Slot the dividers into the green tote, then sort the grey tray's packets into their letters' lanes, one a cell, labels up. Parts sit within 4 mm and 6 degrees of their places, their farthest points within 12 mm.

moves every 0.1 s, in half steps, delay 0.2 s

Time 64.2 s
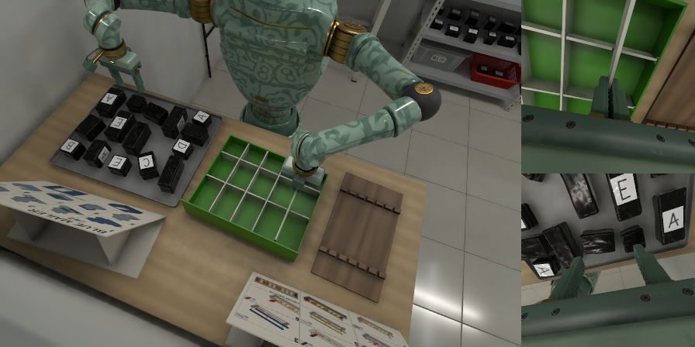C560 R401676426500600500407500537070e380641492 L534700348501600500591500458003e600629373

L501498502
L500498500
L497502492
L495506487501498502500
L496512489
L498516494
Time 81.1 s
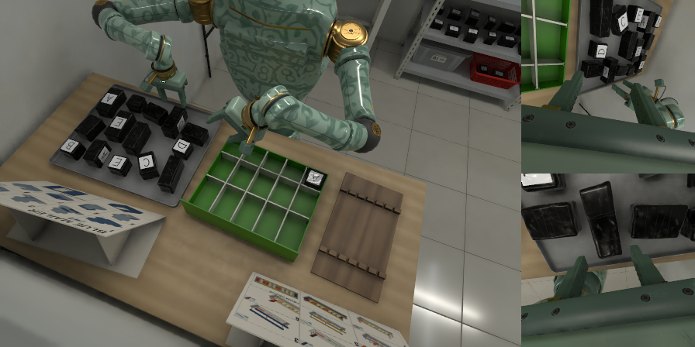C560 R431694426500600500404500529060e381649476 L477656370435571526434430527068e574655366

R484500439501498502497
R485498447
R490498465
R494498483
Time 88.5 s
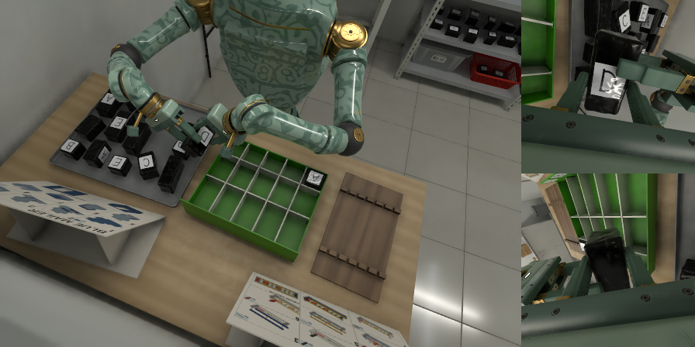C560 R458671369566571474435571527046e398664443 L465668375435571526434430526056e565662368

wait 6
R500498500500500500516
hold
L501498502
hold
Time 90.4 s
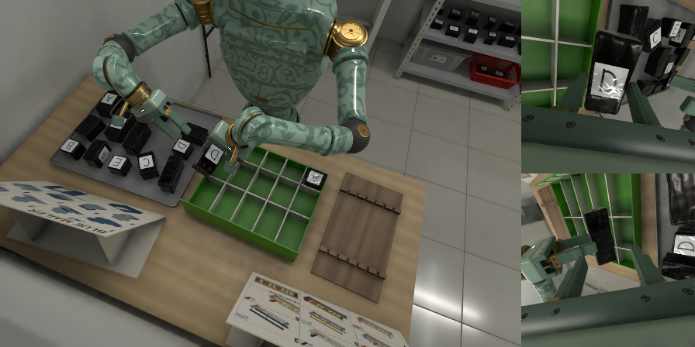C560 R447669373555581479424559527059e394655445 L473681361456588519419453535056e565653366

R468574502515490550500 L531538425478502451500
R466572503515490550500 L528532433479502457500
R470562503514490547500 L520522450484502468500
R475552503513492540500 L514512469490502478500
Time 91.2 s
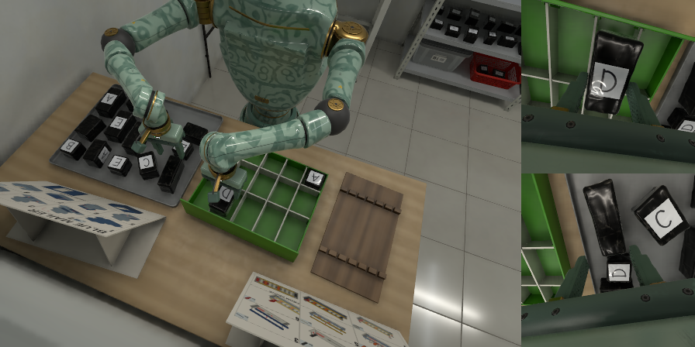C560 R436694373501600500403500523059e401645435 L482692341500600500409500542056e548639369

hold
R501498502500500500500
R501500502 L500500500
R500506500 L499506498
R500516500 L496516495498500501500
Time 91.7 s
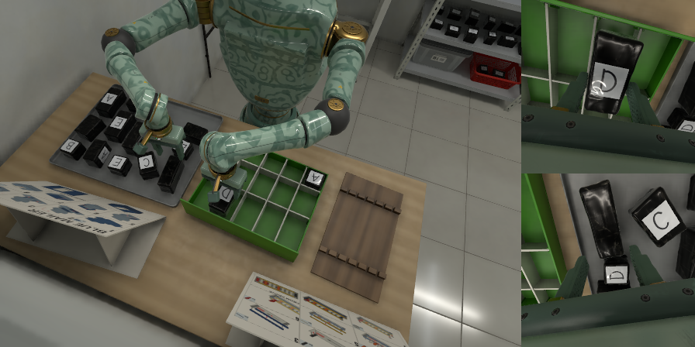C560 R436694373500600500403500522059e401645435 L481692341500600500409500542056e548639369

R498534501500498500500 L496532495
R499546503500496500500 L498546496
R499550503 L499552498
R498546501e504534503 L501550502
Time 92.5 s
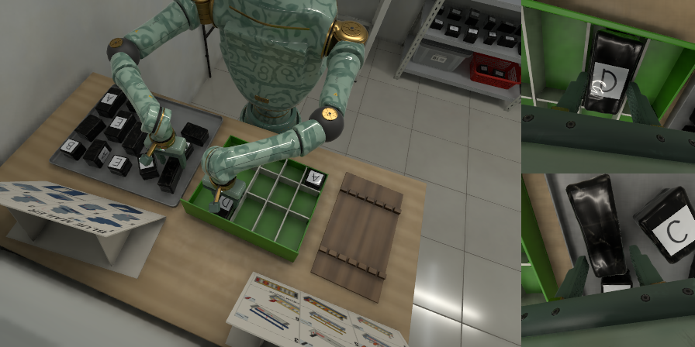C560 R435709373500600501402500521056e402654436 L480707340500600499409500542061e547648369

hold
R501498502500500500497
hold
R500498500498500501497
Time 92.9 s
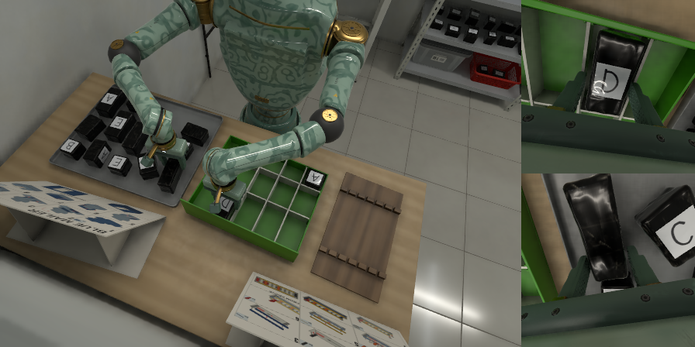C560 R435709373500600501402500521050e402654436 L481707339499600499409500542061e548648369

hold
R501498502500500500497
hold
R501498502500500500497
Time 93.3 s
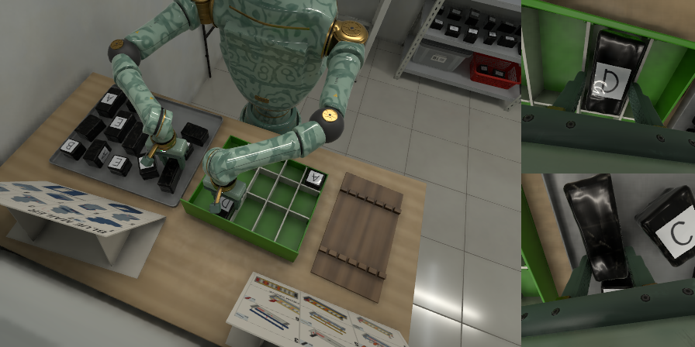C560 R435709373500600500402500521046e401654436 L481707339499600499409500542061e548648369

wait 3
R500496500
R500486500 L500490500
R500468500 L501478502
R501440502 L500456504501500502500
R503418501499496498500 L502440508503498505500
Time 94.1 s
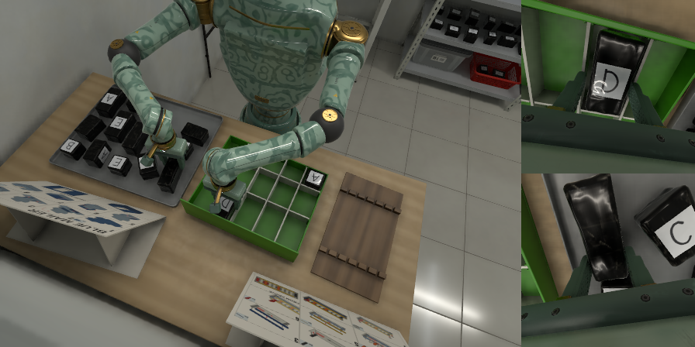C560 R435706373500600500402500521046e401652436 L481705339499600499409500542061e548647369

R514420498495472494500 L510426524510498520500e553486486
R528438493490446489500 L518420542517498534507
R538458491488428488500 L525416552519498544500
R539470490484422485500 L525414557521498548500
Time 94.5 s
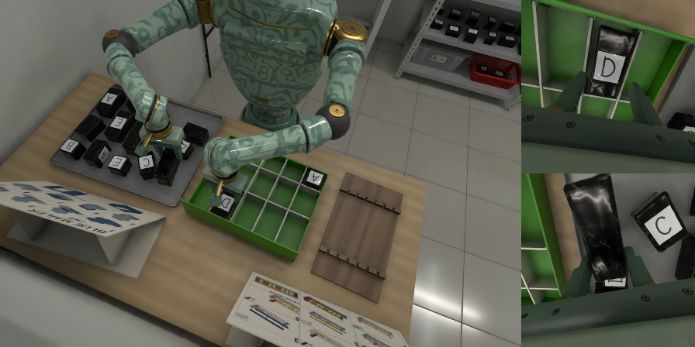C560 R437693373504600498400504507046e400645436 L482693343490599503409489541061e558644366

R540480492482420486500 L524412559522498549500
R540482492480420487500 L523414558523496549500
R539480490476422487500 L523420553522498545500
R539478490474422488500 L523428547519498540500
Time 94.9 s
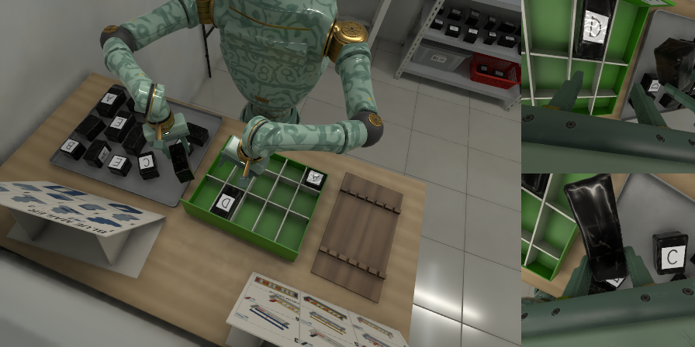C560 R445687370516598492413511452046e400643435 L487675354457589516419454535068e579650366

R540478492471422490500 L515446535516500528500
R540478492467424492500 L510466522511500517500
R539480490465426492500 L503484512504500509500
R538480491463426493500e504516498 L501494506502500504500
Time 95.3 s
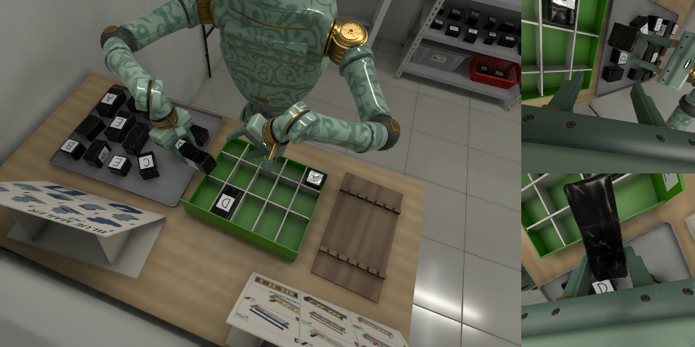C560 R455682368532593485461499408046e400644436 L491661363436572526433431527068e588655368

R540478492460426495500
R540478492457428494500
R539476490454430496500
R538478491452434497500 L500500500
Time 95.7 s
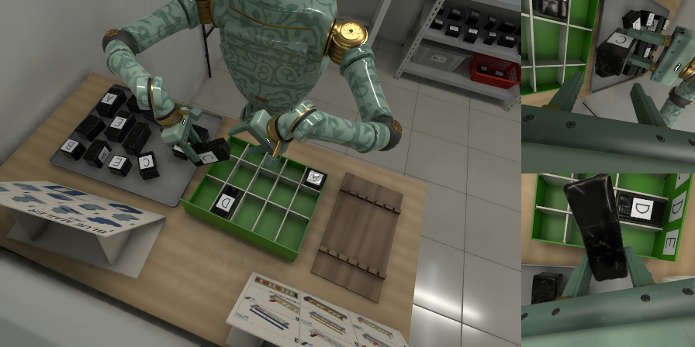C560 R463678365546587481512472405046e401647435 L491660363435571526434430526068e588656369

R539478492450434498500
R539478492448436498500
R538478491449442500500
R534480492453448500500
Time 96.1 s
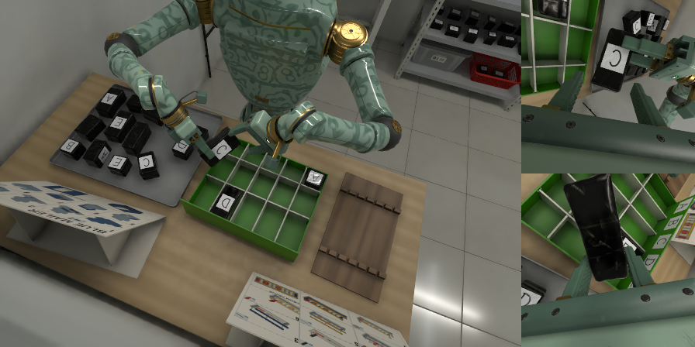C560 R471674363558578476551442437046e402650434 L491661363435571526434430526068e588656369

R525484497464462500500
R515490499478476500500
R506494499488488499500
hold
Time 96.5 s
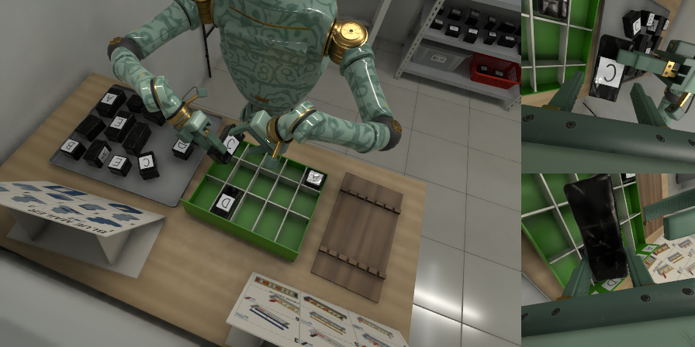C560 R476671362565572474565430469046e403652434 L491661363435571526434430526068e588656369

hold
hold
L495506507
L486514513
L476524518
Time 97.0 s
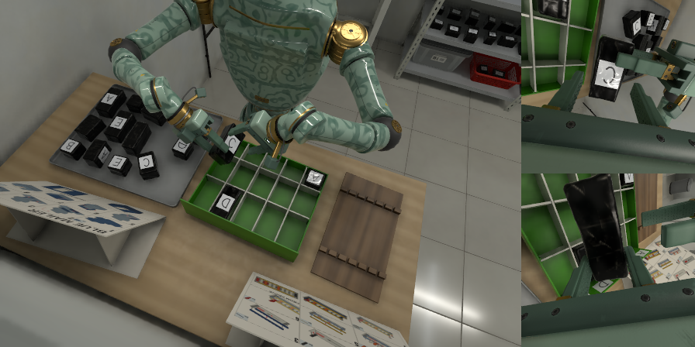C560 R477671362566571474565429474046e403652434 L491661364435571526434430526068e588656369

L468530520
L472526516
L481518511500500500497
L492508506
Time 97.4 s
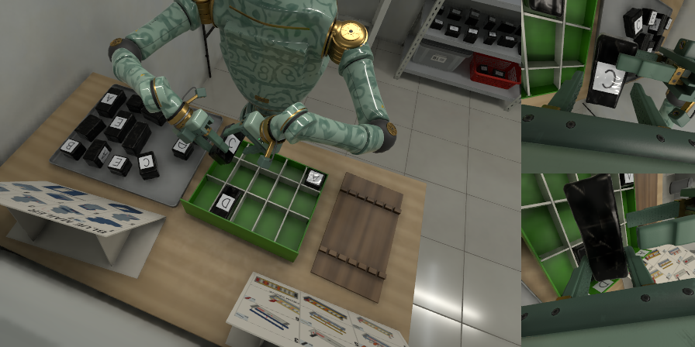C560 R477671362566571474565429474046e403652434 L486666367435571526434430526068e584659369

L497502504501500502497
L501500502499500503497
L501500502498500501497
L501498502500500500497
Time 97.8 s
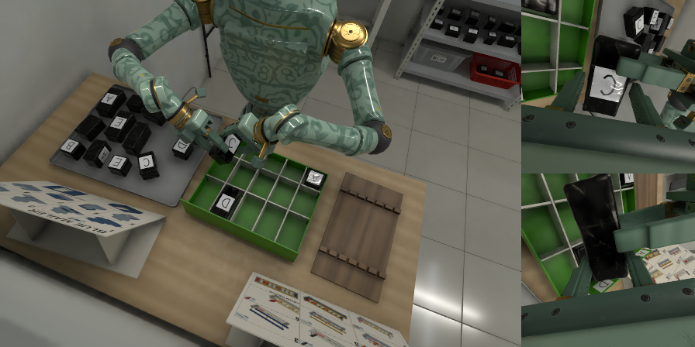C560 R477671362566571474565429474046e403652434 L484668368435571527434429526062e584661369

L500498500500500500497
L500498500500500500497
L501498502500500500497
L501498502500500500497
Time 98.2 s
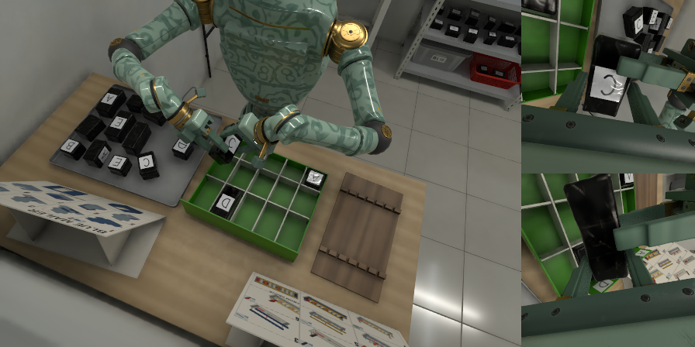C560 R477671362566570474565429474046e403652434 L484668368435571526434429526056e584661369

hold
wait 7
R501500502500500500516
hold
hold
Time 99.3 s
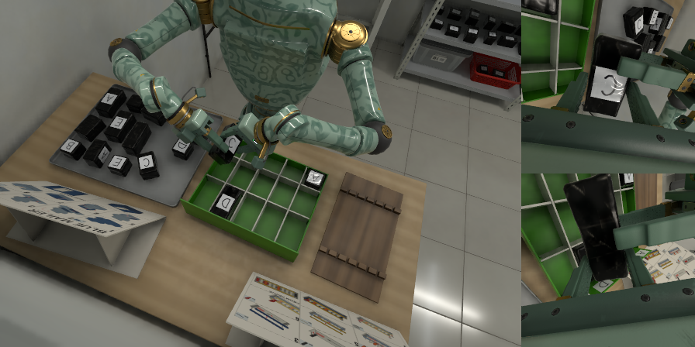C560 R477671362566570474565429474050e403652434 L484668368435571526434429526056e584660369

hold
R499496503 L503500501
R494490505 L508508498
R484480508 L517516494497502499500
R467466514501502502500 L523524487485518501500e513506505
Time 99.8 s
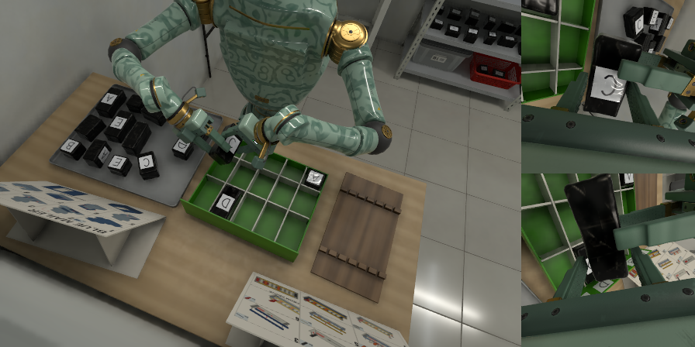C560 R476670362566570474565429474062e403652434 L485669367435571526434429526056e584661369

R450458526505506502500 L523528478470534501500
R436482547518520505500 L516524474456548501500
R431514564532534507508 L511518472450558502500
R429534574540542509500 L509516473449564500500
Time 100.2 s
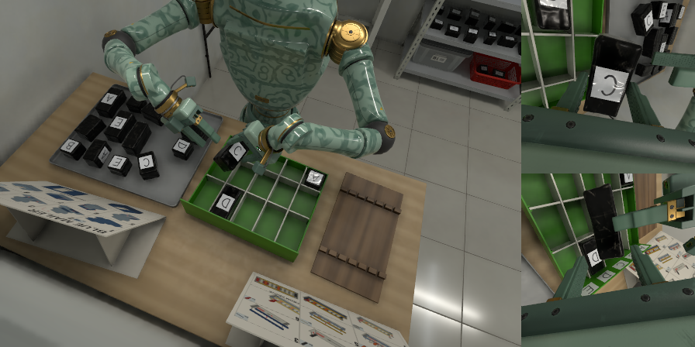C560 R467664368563573473564432465062e397647440 L489675363440576525443437553056e586660369

R430540576541546511500 L508516471449566500500
R430542576541548511500 L508514471451568499500
R431542578539548512500 L508514471453570498500
R431542578537550513500 L508514471457570499500
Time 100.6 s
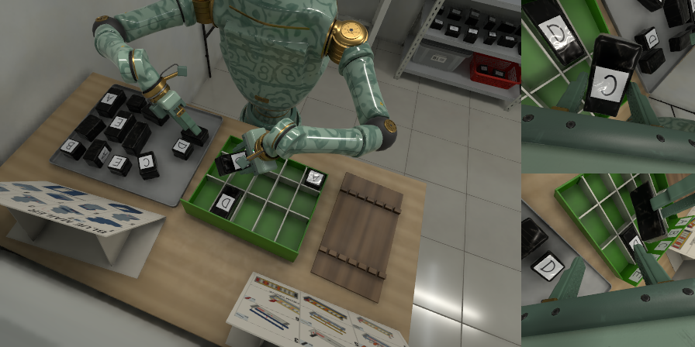C560 R450673385547585478548454425070e388645454 L491679356453585521485468594056e583653367

R431540578536552514500 L508516471459572498500
R430540576532554516500 L508516471461572497500
R428540577530554517500 L508514471462574496500
R429542579527554518500 L508514471466576494500
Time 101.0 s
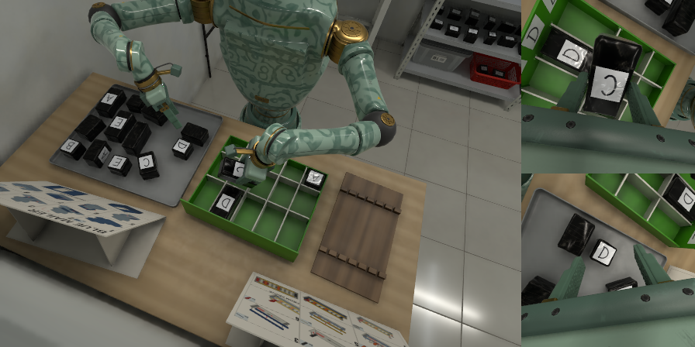C560 R436682401531594485518478404070e383644468 L492683350464592517535497594056e579646366

R429540579525556519500 L509514473468576493500
R429540579523558520500 L509514473470578492500
R430538576521556521500 L508512471473578491500
R435536572519552520500 L508512471477580489500
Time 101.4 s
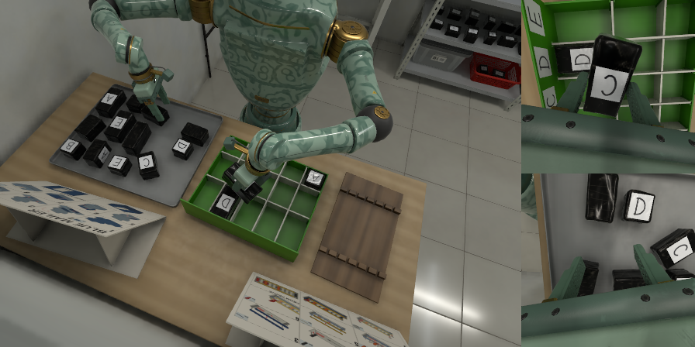C560 R421690417514599492479495402070e380644482 L494686344477597511580512559056e574640366

R444532563515546517500 L508514471480580490500
R458524547509534514500 L508514471481580489500
R475512530507522510500 L508512471483578488500
R489506514 L509512473487576486500
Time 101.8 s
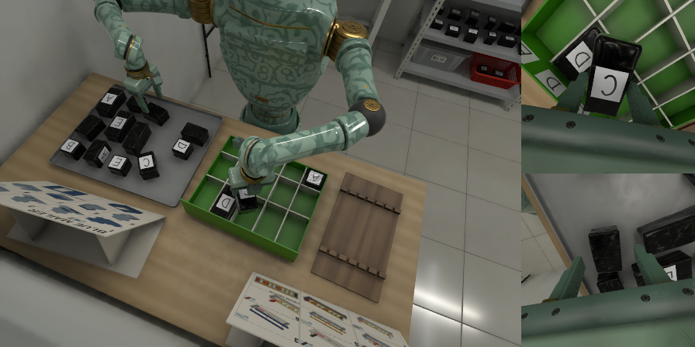C560 R411696428502600498454500411070e380644494 L495689338488599507599511511056e567635366

L508510476489568487500
L505506482491550491500
L504502489495532494500
hold
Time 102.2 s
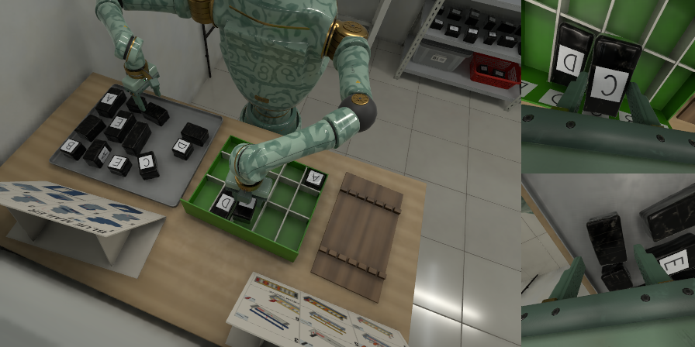C560 R410697430500600501450501414070e380644495 L497692333499600501592501461056e561633367

L500500500499504498500
hold
hold
hold
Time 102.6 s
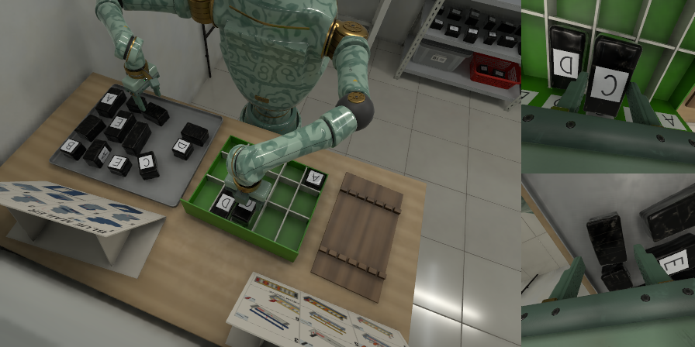C560 R410697430500600500450501413070e380644495 L497692332501600500591499458056e560632367

hold
L503496501
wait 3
R500506500 L498506496501500502500
R500518500 L497516493
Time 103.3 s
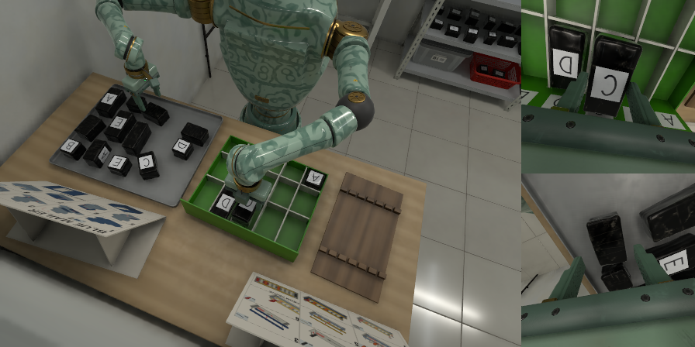C560 R410697430500600500450500413070e380644495 L497692332501600500591499458056e560632367

R500534500500498500500 L497532493499498503500
R500546500 L497546495e498536496
R500550500 L499552498
R500546500 L500550500
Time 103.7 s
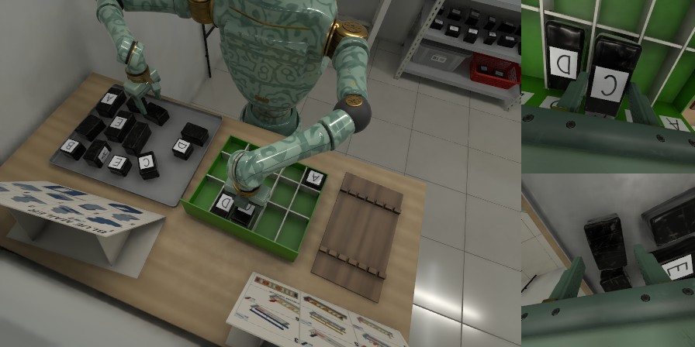C560 R410703430500600501451501413070e380646494 L496698331499600500591501459056e560637366

R500534500 L501536502
R501522502498498501497 L503522501500500500505
R501510502
R501504502500500500497 L500502500
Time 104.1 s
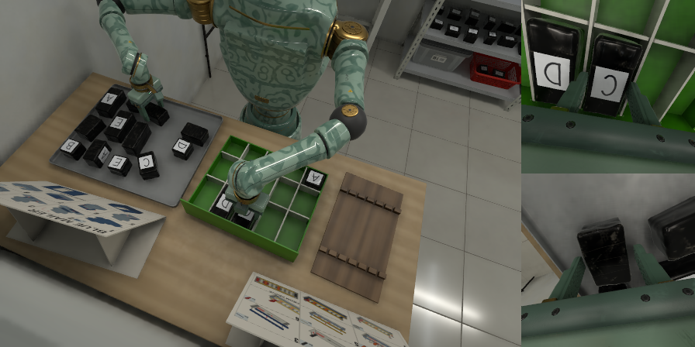C560 R410711430500600500451500413067e380648494 L496707331499600500591501459061e559642366

hold
R501498502500500500497
hold
R500498500500500500497
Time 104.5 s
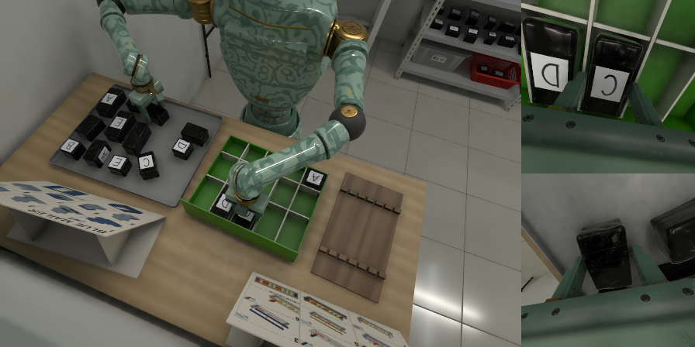C560 R410712430500600500451500413061e380648494 L496707330499600500591501459061e559642366

hold
R500498500500500500497
hold
R501498502500500500497
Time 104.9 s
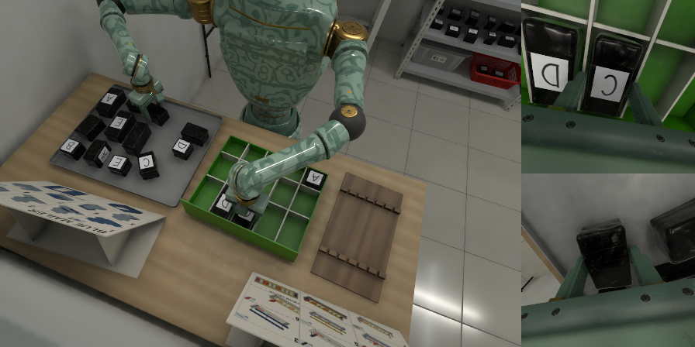C560 R410712430500600500451500413056e380648494 L496707331499600500591501459061e559642366

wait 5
R500496500 L501498502
R500488500 L501490502
R500472500 L501476502
R501446502 L500456504502498504500
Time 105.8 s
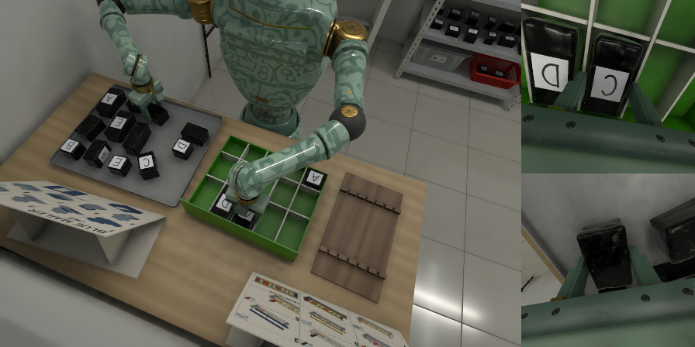C560 R410711430500600501451501413056e380648494 L496706331499600500591501459061e559642366

R504426500499500498500 L497442512506492508500
R522420485493500486500 L493446528514476520500
R543430470489498472500 L486462545522462532507
R563450456483496460500 L485472552526454536500
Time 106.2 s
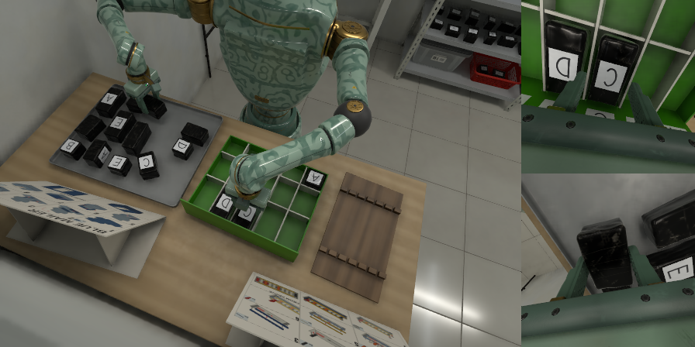C560 R411697428504600498451501413056e380645495 L495696333492600505594509466061e563638366

R573464449481496451500 L484474554529454537500
R577470447479496448500 L484474554533454535500
R577472447477496449500 L484472554537456535500
R577472447475496448500e501512488 L486472553541458534500
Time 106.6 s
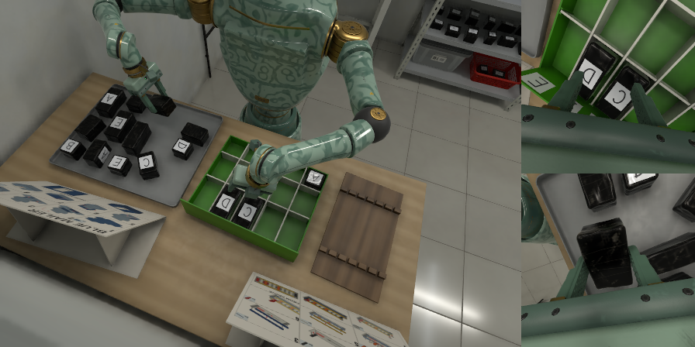C560 R425689418535593486455504411056e380646492 L492691344464592517593537502068e578645366

R577470447477498447500 L486470553543460533500
R574466446477498447500 L486470553544462532500
R575466448475498448500 L486468553548466530500
R573468449475498448500 L486468553552470528500
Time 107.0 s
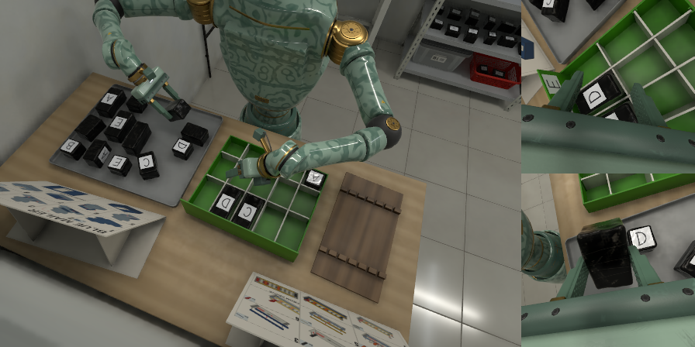C560 R443681406570566473459505409056e380650488 L489683356435570528573550546068e589656369

R573466449476498450500 L488468553554472529500
R570466448476500450500 L489468552556474528500
R569464449476500450500 L489466552558478528500
R560468453476500451500 L489466552557484526500
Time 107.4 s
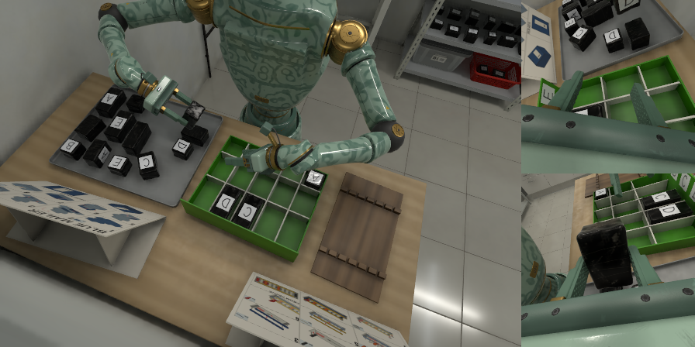C560 R456675396587537466462503408056e382659481 L487678366418546535554541573068e597667374

R553472459479500457500e530568461 L489466552559486525500
R540480472485502469500 L492468548556490524500
R525486483490502480500 L494470543551492522500
R511494495 L495478531536494516500
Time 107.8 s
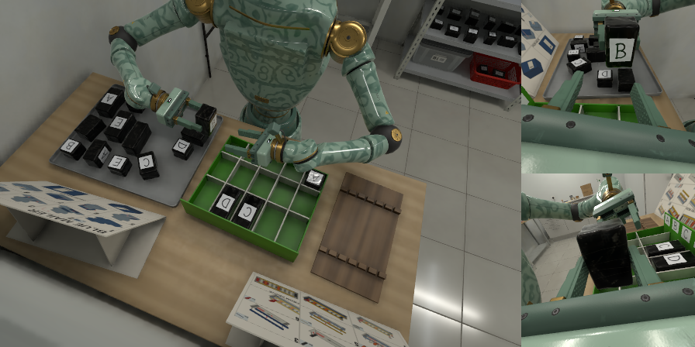C560 R467669387593505463463501407056e387672473 L485670376409515538541514590068e601678381

R504498498 L496486520522496509500
L498494510510498506500
hold
hold
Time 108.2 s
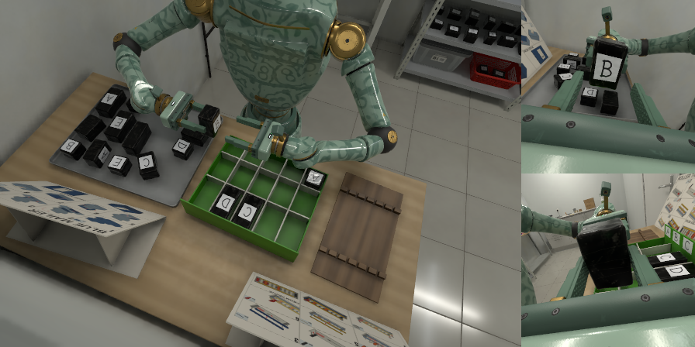C560 R469668386593500463463501407056e389675472 L484667380407500537537500593068e601684385

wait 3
L498500501
hold
hold
L501500502
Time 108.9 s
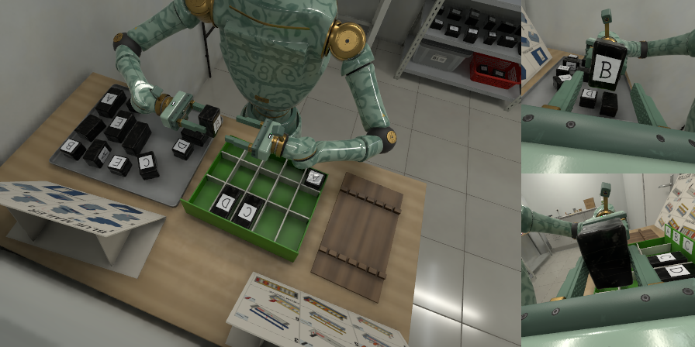C560 R469669386593500463463501407056e389675472 L484667380407500537537500593068e601684385

hold
L499500503
L491498504
L478496509
L461496512
L451498517
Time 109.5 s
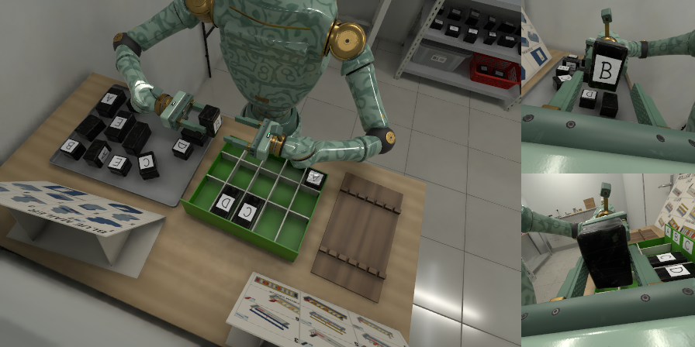C560 R469669386593500463463501407056e389675472 L482667381407500537537500593068e599684384

L457498516
L472498511500500500497
L487498506
L495500504500500500497
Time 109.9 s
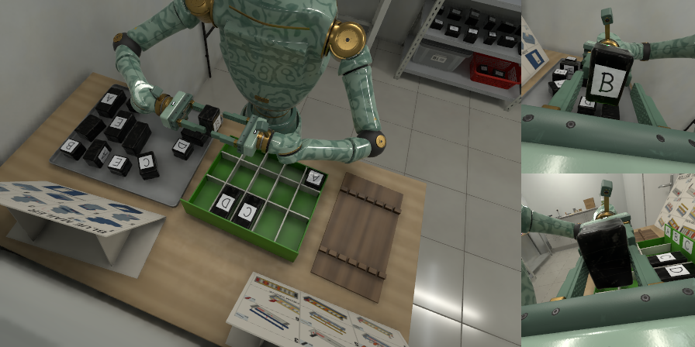C560 R468669386593500463463501407056e389675472 L473667384407500537537500593065e592685382

hold
L501498502500500500497
hold
L502500499500500500497
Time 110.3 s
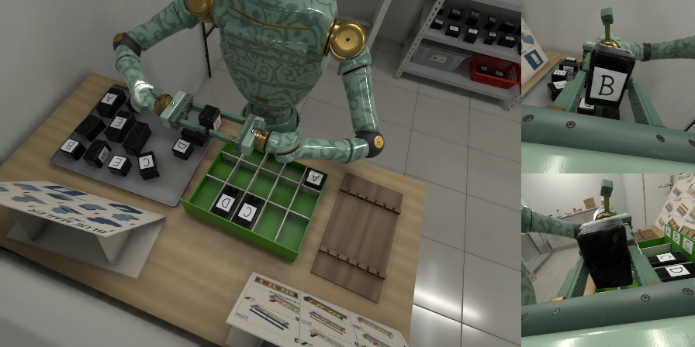C560 R469669386593500463463501407056e389675472 L472667384407500537537500593059e592685382

hold
L501500502500500500497
hold
hold
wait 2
